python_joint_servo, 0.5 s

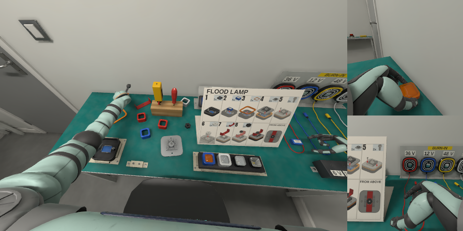R joints -17 67 18 72 143 -64 -1, 360 -588 111, 22 66 -72, 95 -31 0, 34, tips 13 7 104, 12 70 105, 5 37 62. L joints 44 26 -16 49 -1 -56 140, 692 392 28, 70 -12 -70, -17 -99 0, 22, tips 13 -15 105, 12 -63 105, 5 -37 58. Torso joints 278. Base. Camera 117 4 597, 59 5 -81, 7 -100 -1
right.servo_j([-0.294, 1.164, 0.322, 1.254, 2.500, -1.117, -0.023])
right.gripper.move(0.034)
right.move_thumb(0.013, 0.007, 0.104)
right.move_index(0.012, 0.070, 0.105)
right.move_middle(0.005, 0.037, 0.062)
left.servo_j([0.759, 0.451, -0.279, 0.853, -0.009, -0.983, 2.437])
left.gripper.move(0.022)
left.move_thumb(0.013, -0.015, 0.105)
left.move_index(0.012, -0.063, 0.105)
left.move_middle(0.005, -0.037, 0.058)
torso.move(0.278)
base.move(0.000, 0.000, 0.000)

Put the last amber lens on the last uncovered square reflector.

right.servo_j([-0.295, 1.165, 0.323, 1.255, 2.501, -1.117, -0.023])
right.move_index(0.012, 0.071, 0.105)
right.move_middle(0.005, 0.037, 0.061)
left.servo_j([0.659, 0.514, -0.178, 1.267, 0.198, -1.319, 2.357])
left.gripper.move(0.007)
left.move_thumb(0.014, -0.026, 0.103)
left.move_index(0.014, -0.053, 0.104)
left.move_middle(0.005, -0.037, 0.054)
